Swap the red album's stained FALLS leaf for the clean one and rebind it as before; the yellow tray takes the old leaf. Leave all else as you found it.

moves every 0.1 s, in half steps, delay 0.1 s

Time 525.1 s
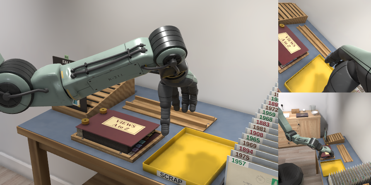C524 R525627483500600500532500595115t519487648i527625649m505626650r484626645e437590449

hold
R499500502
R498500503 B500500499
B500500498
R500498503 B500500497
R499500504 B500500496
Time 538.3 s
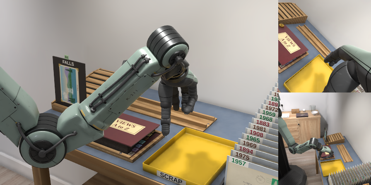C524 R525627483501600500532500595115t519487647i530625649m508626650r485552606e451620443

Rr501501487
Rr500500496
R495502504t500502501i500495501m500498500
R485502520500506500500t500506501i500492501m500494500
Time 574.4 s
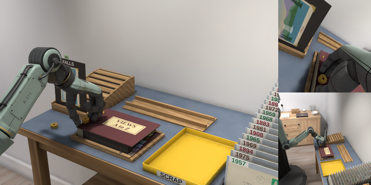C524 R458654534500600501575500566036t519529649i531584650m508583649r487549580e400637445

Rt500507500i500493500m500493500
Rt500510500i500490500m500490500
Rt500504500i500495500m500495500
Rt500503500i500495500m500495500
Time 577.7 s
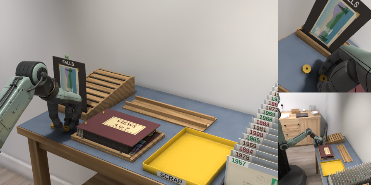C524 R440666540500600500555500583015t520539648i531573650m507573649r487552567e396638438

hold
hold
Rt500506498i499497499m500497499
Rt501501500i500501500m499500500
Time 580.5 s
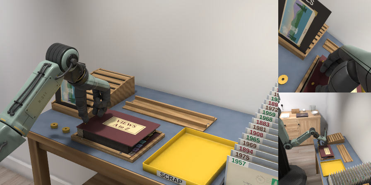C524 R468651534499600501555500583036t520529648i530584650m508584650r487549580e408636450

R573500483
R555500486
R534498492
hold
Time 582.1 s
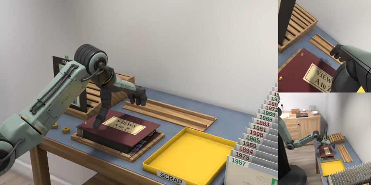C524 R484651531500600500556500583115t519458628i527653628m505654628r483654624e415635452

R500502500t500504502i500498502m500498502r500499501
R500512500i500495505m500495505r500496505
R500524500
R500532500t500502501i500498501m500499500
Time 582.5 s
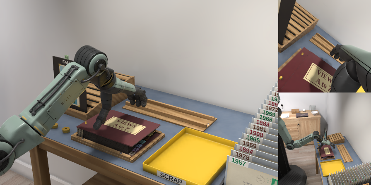C524 R484653531500600500556500583115t519461629i527651630m505652630r484653626e414635452

R499534498i500499501m500499501
R499530498t500501501i500498501
R500526500t500505504i500496503m500498502
R500516500t500500501i501500500m500500501
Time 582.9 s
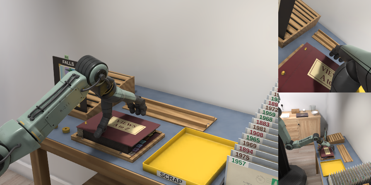C524 R484660530499600500556500583115t519462630i527649632m505651632r484651628e412635450

Rt500499499
hold
hold
Rt500503505i500497503m500495503r500495504
Rt500508507i500494506m500492506r500492507
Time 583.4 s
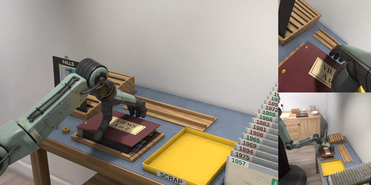C524 R484661531500600500556500583115t519462630i528649631m505651633r484651628e411636450

Rt500511508i500491508m500490508r500490508
Rt500507506i500489508m500490508r500494504
Rt500500501i500499500m500501499r500498501
Rt500501500i499499499m500502497r500498501
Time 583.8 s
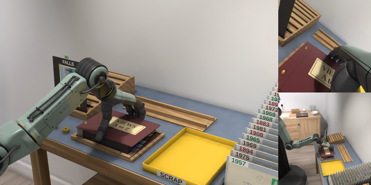C524 R484661531500600501556500583115t519467637i528643639m505642641r484643635e411636450

Rt500504500m500502496
Rt500504501i500496502m500497501r500499500
Rt499504502i500493504m500495503r500497501
Rt498502502i500492505
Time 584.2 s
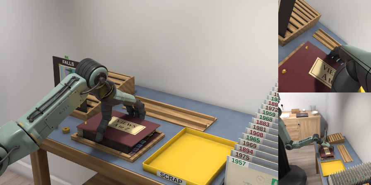C524 R484661530500600501556500583115t521471638i527645636m505645637r484644634e411636449

Ri500493504r500498501
Rt498506503i500495502m500498501
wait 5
Ri500497502r499498502
hold
hold
Rm500497501
Rr500499501
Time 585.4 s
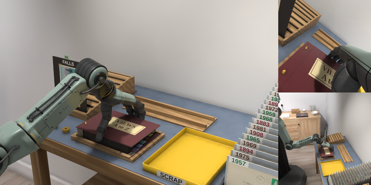C524 R484661531500600501556499583115t519469637i527643638m505643639r483643636e411636449

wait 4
R501500502500498500500
R500498504
R500496504
hold
R501496502
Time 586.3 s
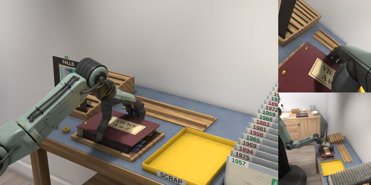C524 R484661531500600501555499583115t519469637i527643638m505643639r483643636e411636450

R500494500
R500492500
R500492500
R500492500
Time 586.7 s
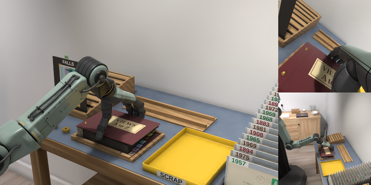C524 R484660531500600501555500584115t519469637i527643638m505643639r483643636e412635450

R500492500
R502490499
R502490499
R500490500
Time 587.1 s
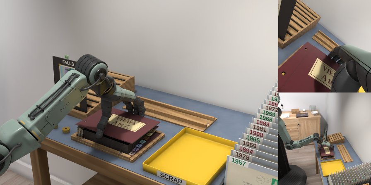C524 R484658531500600501555499584115t519469637i527643638m505643639r483643636e412635450

R500492500
R500494500
hold
hold
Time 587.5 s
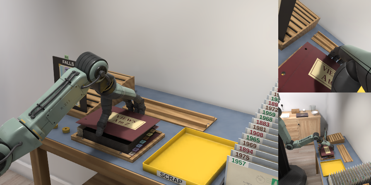C524 R484657531500600501555499584115t519469637i527643638m505643639r483643636e413635451

hold
R517498510
R538496522
R556494532
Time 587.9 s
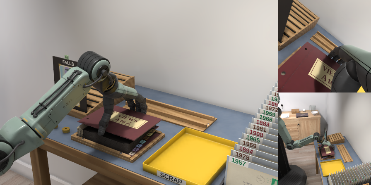C524 R486656533500600501555499584115t519469637i527643638m505643639r483643636e414635452

R567494538
R572494540502500499500
R573494542
R574494544502502499500
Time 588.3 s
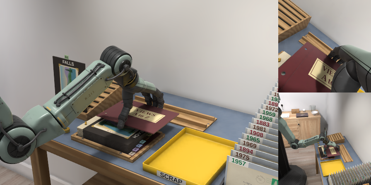C524 R501656541499600501555500584115t519469637i527643638m505643639r483643636e426630460

R576496543
R578498542
R576500543
R576500543
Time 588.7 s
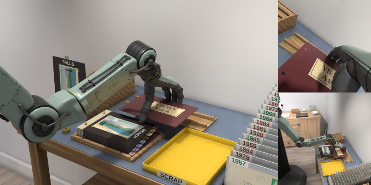C524 R518655551499600501555500583115t519469637i527643638m505643639r483643636e439621470

R575502541
R571502541
R563504538504502498500
R546512525
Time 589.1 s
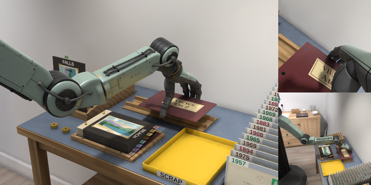C524 R534656560498600501555500583115t519469637i527643638m505643639r483643636e452608479

R529524516
R514538507
R505544502
R500538500
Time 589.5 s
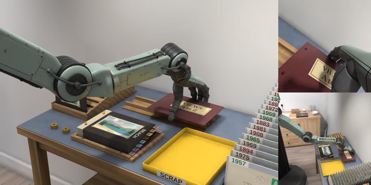C524 R539662563499600502556499583115t519469637i527643638m505643639r483643636e459600483

R500522500
R499510498
hold
hold
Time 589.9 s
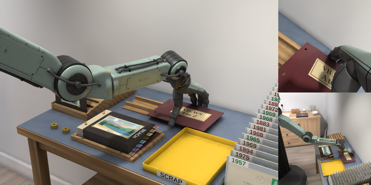C524 R540667563499600502556499583115t519469637i527643638m505643639r483643636e459599483

R500500500t500503502i500498501m500499501r500499500
Rt501500500i500500501m500500501r500500501
Rt500499499i500501499m500500499r500501500
Rm500501499r500501499
Rt499498499i500501498m500501498r500501498
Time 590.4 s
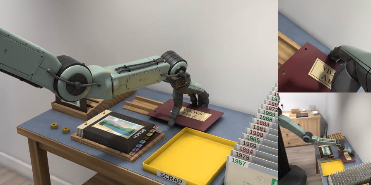C524 R540667563499600502556498583115t520469637i527644638m505644639r483644636e459600483

Rt499498499m500502498r500502498
Rt500495495i500505495m500505495r500505496
Rt501495495i500506495m500506495r500507493
Rt501498496m500504496r501506493
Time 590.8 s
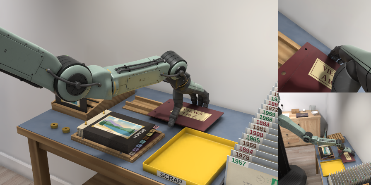C524 R540667563499600502556498583115t519465635i527646635m505646636r483647634e459600483

Rt501500498i500502498r501503496
R500490500r501500499
R500474500i500499500
R500460500
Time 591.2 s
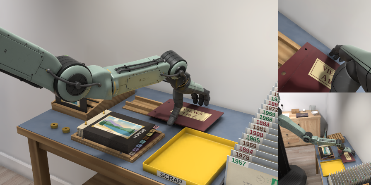C524 R540666563499600502556498583115t520462630i527650631m505650632r484652627e459600483

R497452499
R491454495
R481466491
R465480485
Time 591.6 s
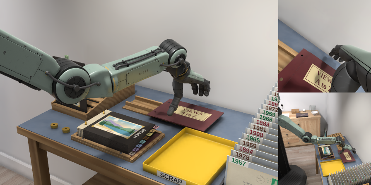C524 R539656563500600503556498583115t520462630i527650631m505650632r484651627e457602482

R447490475
R432498469498498501500
R420502463
R413502462
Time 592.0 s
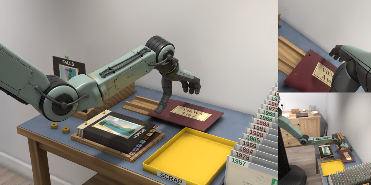C524 R528653558500600502556498583115t520462630i527650631m505650632r484651627e448612477

R410502459
R409502457
R407502458498498501500
R407502458
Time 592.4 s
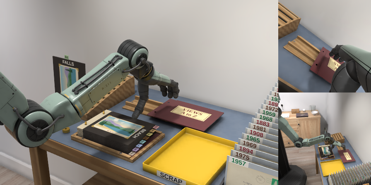C524 R509653549500600503556498583115t520462630i527650631m505650632r484651627e433625467

R407502458
R412502460
R423504464
R438508473
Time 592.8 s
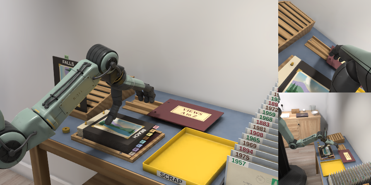C524 R489653540501600502555497583115t520462630i527650631m505650632r484651627e418633457

R457518482
R475528489498500501500
R489536496
R497532499
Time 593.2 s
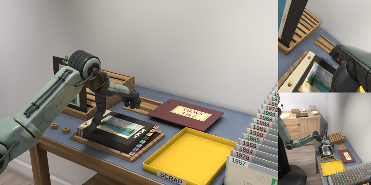C524 R479657535501600502555498583115t520462630i527650631m505650632r484651627e410636451

R500516500
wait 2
Rm500499501r500499501
Rt500502505i500496504m500496504r500495504
Rt500507507i500493507m500492507r500492507
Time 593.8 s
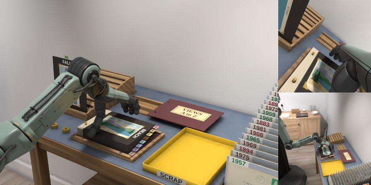C524 R478661535500600502555499583115t520462630i527650631m505650632r484651628e409636449

R500500500t500510507i500490508m500490508r500490508
Rt500510506i500489508m500489508r500489508
Rt500505504i500494504m500495504r500495504
Rt500495498i500500499m500500499
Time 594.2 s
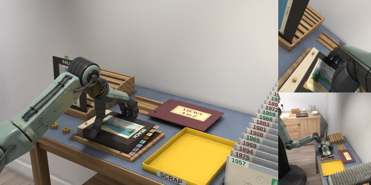C524 R478661535500600502555498583115t520470637i527640640m505640641r484640637e409636449

Rt500496497i500499500m500500499
Rt500501499i500498501m500499500
Rt500505503i500495503m500497502r500498501
Rt500505503i500495503m500496502
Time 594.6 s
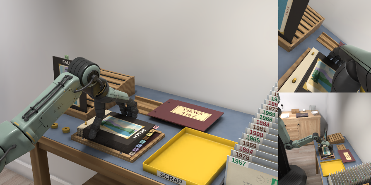C524 R478661535500600502555498583115t520468637i527639640m505639641r484639638e409636449

Rt500506503i500493504m500494503r500498501
Rt500507503i500492504m500494503
Rm500494503r500498501
Rt499506502i500491504r500497501
R500500500498498501500
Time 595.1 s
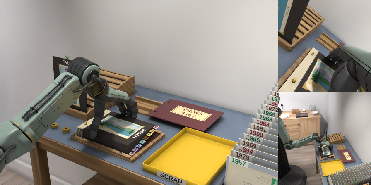C524 R478661535501600502555498583115t520473640i527638642m505637644r484638639e409636449

R500498500
R500496500
R500492500500500500500t497504501
R501490502
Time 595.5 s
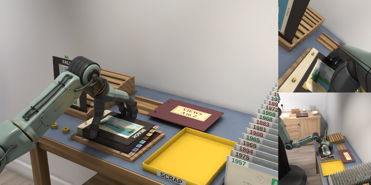C524 R478660535500600501554499584115t521473640i527638642m505638644r484638639e409636450

R500488500
R500486500
R500484500
R500484500
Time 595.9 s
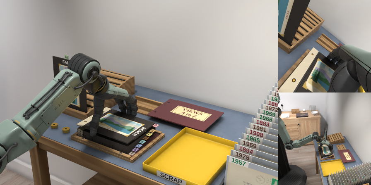C524 R478658535500600502554499584115t521474640i527638642m505638644r484638639e410636451

R500490500
R500496500
Rt496504501r500496501
hold
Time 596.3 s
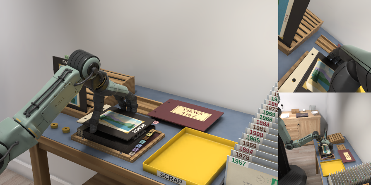C524 R478656535500600501554499584115t521474640i527638642m505638644r484637639e411635451

R502498504
R510498517
R521500537
R535498563499500498500
R545498583
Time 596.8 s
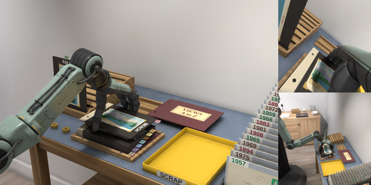C524 R481656539500600501554499584115t520474640i527638642m505638644r484637639e414634454

R549498592501500497500
R549498592500500496500
R549498592t497503501m501494501
R546502593
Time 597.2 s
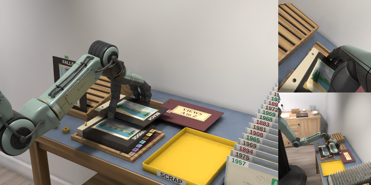C524 R493656561502600500554499584115t520474640i527638642m505638644r484637639e427625473

R539514592503502497500
R531522589
R522528580
R517528567501500497500
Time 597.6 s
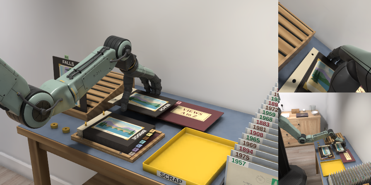C524 R500659578502600500555499584115t519473640i527638642m506638644r484637639e433617484

R509526546
R504522524503500497500
R501514508
hold
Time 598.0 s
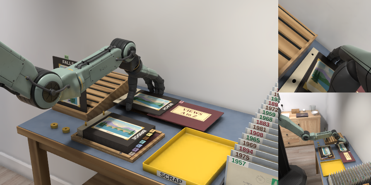C524 R502665589503600500554498584115t519473640i527638642m506638644r484637639e437609492

hold
hold
Rt501502501i500492503m500496501r500498501
Rt499501500i500497501m500498500r500499500
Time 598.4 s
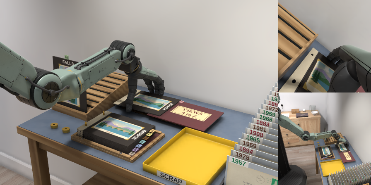C524 R502665589504600501555497584115t519473640i527638643m506638644r484637639e437610492

Rt499500500i500501500m500501500r500501500
Rt498500499i500501499m500501499r500501499
Rt496499499m500501499r500501499
Rt498498499i500500499r500501499
Rt498497498i500502498m500502498r500503498
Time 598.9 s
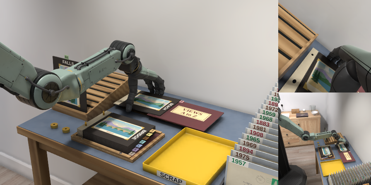C524 R502665589504600501555497584115t518472639i527639641m506640643r484639637e437610492

Rt498493496i500507494m500507494r500506495
Rt502494496i500507494m500507494r500507495
Rt503497498i500504496m500504495r500504497
R500498500t503501500m500501498r500502499
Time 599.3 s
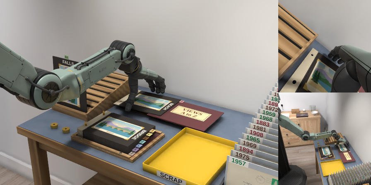C524 R502665589504600501555497584115t519464634i528646635m506646637r484646632e437610492

R500484500
R499464498
R499454492
R495458485
